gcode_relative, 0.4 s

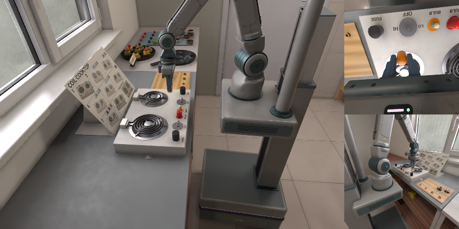R 415 79 127, 0 0 -100, -6 100 0, 23. Base. Camera 214 989 668, 17 -78 -60, -98 -18 -4

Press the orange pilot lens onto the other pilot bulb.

G91 G1 X-51.3 Y69.1 Z-3.0 A0.0 B0.0 C0.0 S18.2
